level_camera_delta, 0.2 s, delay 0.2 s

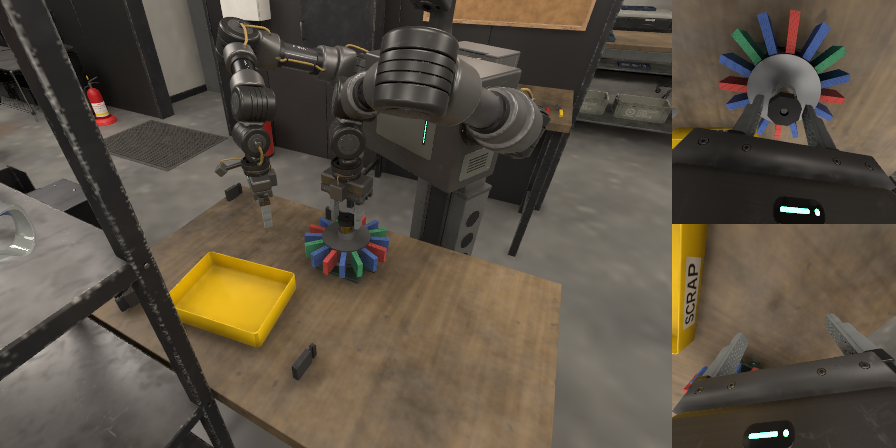R -202 548 791, 0 100 0, -35 0 94, 110. L 19 508 695, 0 100 0, 83 0 -56, 54. Base. Camera 641, -1 60 80, 100 1 0

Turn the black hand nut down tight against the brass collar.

R500500500 L501490501500500500500 B500500500
